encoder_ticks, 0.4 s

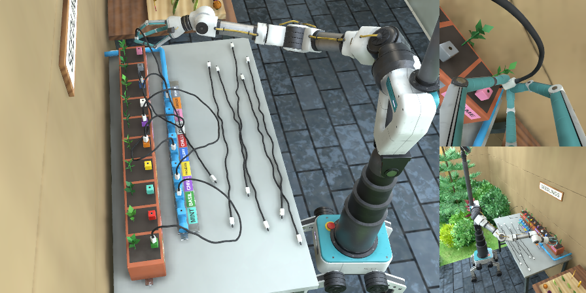R joints 51 43 -28 55 65 -25 42, 895 -581 984, 95 1 -31, 17 -85 49, 12, tips 0 -13 198, -9 6 192, -13 3 198. Torso joints 360. Base. Camera 569 1016 2294, 0 -62 -78, -100 0 0
2634,2539,1726,2674,2784,1764,2525,12,0,-13,198,-9,6,192,-13,3,198,360,0,0,2048

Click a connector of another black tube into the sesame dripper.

2618,2536,1720,2658,2842,1796,2481,45,0,21,183,-26,-16,178,30,-17,175,360,0,0,2048
